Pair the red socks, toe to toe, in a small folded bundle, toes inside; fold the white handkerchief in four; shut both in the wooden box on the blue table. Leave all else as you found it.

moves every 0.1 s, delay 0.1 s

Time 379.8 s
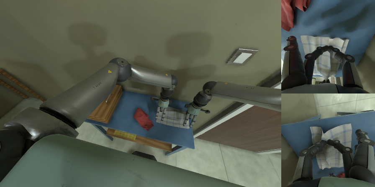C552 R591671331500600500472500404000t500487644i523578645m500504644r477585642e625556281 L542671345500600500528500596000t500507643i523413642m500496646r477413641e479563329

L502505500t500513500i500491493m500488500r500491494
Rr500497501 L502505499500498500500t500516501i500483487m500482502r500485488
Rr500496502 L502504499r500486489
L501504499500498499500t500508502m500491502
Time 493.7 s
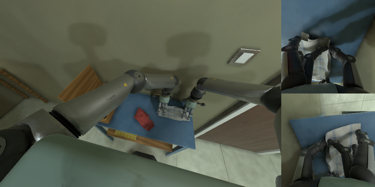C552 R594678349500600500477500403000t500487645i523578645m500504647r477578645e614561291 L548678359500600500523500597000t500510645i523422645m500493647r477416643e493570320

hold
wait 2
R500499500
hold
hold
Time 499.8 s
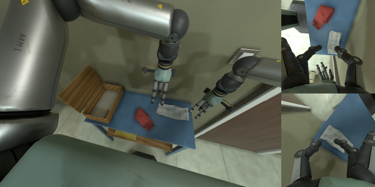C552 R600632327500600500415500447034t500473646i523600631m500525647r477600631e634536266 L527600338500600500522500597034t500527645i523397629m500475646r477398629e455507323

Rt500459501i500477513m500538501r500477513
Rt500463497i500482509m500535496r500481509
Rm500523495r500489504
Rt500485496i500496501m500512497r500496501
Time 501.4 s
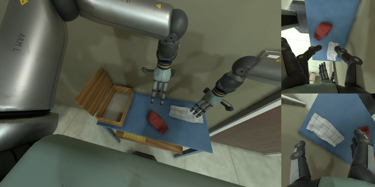C552 R600632327500600500415500447126t500425645i523574646m500574647r477574646e630536267 L527600338500600500522500597034t500527645i523397629m500475646r477398629e452507324

B499569499
B500568499
B500566499
B499563499
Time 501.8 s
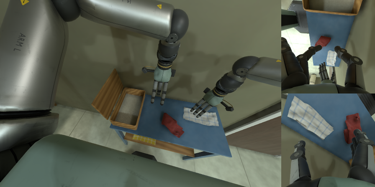C552 R600632327500600500415500447126t500425645i523574646m500574647r477574646e631536267 L527600338500600500522500597034t500527645i523397629m500475646r477398629e452507324

B499556498
B500550499
B500544499
B500534499
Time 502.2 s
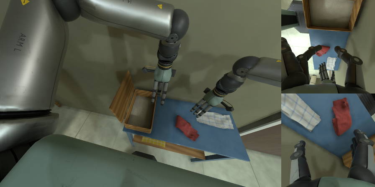C552 R600632327500600500415500447126t500425645i523574646m500574647r477574646e633536267 L527600338500600500522500597034t500527645i523397629m500475646r477398629e454507324

B500523500
B500513500
hold
hold
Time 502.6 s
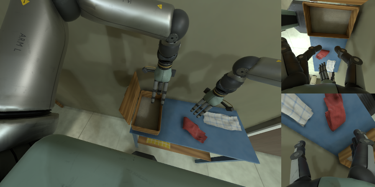C552 R601632327500600500415501447126t500425645i523574646m500574647r477574646e635536266 L527600338500600500522500597034t500527645i523397629m500475646r477398629e457507323

hold
hold
hold
hold
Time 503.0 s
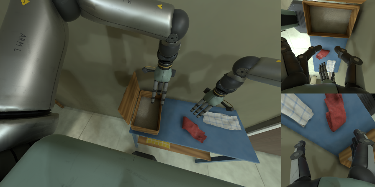C552 R600633327500600500415500447126t500425645i523574646m500574647r477574646e633536266 L527600338500600500522500597034t500527645i523397629m500475646r477398629e455507323

hold
hold
hold
hold
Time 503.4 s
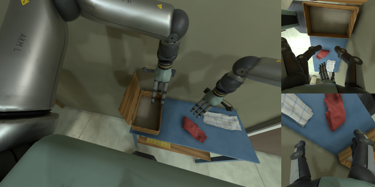C552 R600632327500600500415500447126t500425645i523574646m500574647r477574646e634536266 L527600338500600500522500597034t500527645i523397629m500475646r477398629e456507323

R518506499500507500500t500503500i500497500m500497500r500497500 L489496502500492498500
R538513499500513500500t500506500i500493500m500494500r500493500 L479492504499484497500
R547516498500516500500t500509500i500491500m500491500r500491500 L476490505499481496500
R546515498500516500500t500510500i500490500m500490500r500490500 L477490504498482497500e472497499
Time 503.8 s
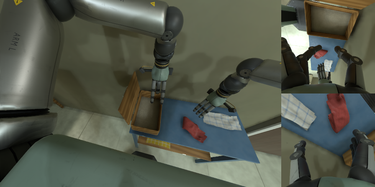C552 R611636327500600500409500458123t500429645i523569647m500569647r477569647e637540262 L522598339503600499507500600034t500527645i523397629m500475646r477398629e446508324

R545515498500516500500t500510500i500490500m500489500r500490500 L477490504498482497500e474492494
R543514499500515499500t500508500i500489500m500489500r500489500 L477490505498482497500e473496495
R538514499500514499500t500506500i500489500m500489500r500489500 L477491504498482497500e472502498
R534512499500513499500t500506499i500489500m500489500r500488500 L477491505497482497500e472504499
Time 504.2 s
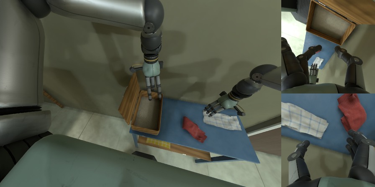C552 R630643327500600500402500481099t500440646i523556647m500556647r477556647e639544259 L512594341508600498480503598034t500527645i523397629m500475646r477398629e433506322

R529511499500511499500t500506499i500489500m500489500r500488500 L476491505497482497500e473505498
R525510500501509500500t500507499i500488500m500489500r500488500 L476491505497481497500e473505497
R523509499501509500500t500508500i500490500m500490500r500495500 L477491504496482496500
R522509498500509499500t500509500i500495500m500495500r500495500 L477492504496483495500
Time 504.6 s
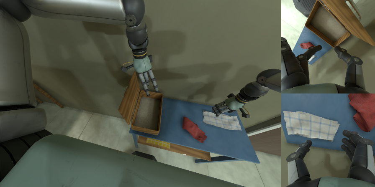C552 R643649327499600500400499496079t500446645i523543647m500543647r477542647e639547259 L503590344514599497454509588034t500527645i523397629m500475646r477398629e420509320

R520509499500508499500t500510500i500497500m500496500r500496500 L476495504496484494500
R520509499500508500500t500511500 L474497505495485492500
R521509499501508500500t500504500i500495500m500496500r500497500 L473500506494486490500
R521509500501508500500t500499500i500499500m500499500r500499500 L473503505493488488500
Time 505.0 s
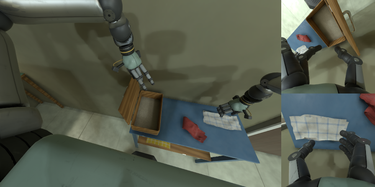C552 R653653327499600499400499509064t500456645i523539647m500538647r477538647e638550261 L493589346525597495436521574034t500527645i523397629m500475646r477398629e404516317

R521509500500508499500t500501500 L474503505493489487500
R519508499500508499500t500503500i500499500m500499500r500499500 L474503505492489487500
R512505498t500512498i500495499m500495499r500494499 L473504505491489488500
R504500499500502500500t500501500i500501500m500501500r500501500 L473504504491489488500
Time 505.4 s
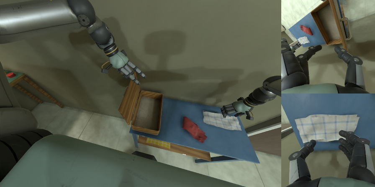C552 R662658327500600500402500521061t500458645i523537647m500537647r477537647e637553264 L483590348544589490431541559034t500527645i523397629m500475646r477398629e387528309

Rt500501500i500501500m500501500r500501500 L473504504490489487500
Ri500503500m500503500r500503500 L474504505490490487500
L473504505490490488500
L475504504490491488500
